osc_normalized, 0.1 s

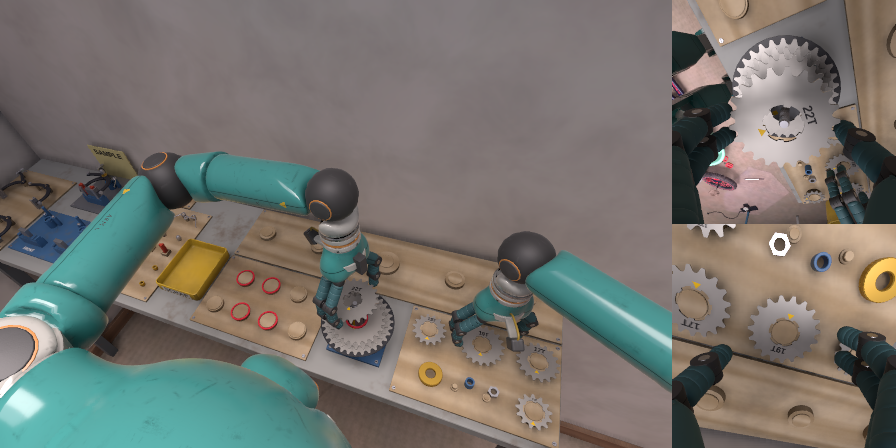R 392 -279 61, 1 4 -100, -37 93 3, 90, tips 0 -54 145, 12 53 147, -12 53 147. L 339 -46 148, -7 -8 -99, 92 -40 -3, 86, tips 0 52 146, 12 -51 147, -12 -50 147. Base. Camera 13 -206 749, 59 31 -74, 36 -93 -10

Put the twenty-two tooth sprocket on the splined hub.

[0.000, 0.000, 0.000, 0.000, 0.000, 0.000, -0.43, 0.000, 0.000, 0.000, 0.000, 0.000, 0.000, 0.000, 0.000, 0.000, -0.001, 0.000, -0.040, 0.000, 0.000, 0.000, -0.13, 0.000, 0.000, 0.000, 0.000, 0.000, 0.000, 0.000, 0.000, 0.000, 0.000, 0.000, 0.000]
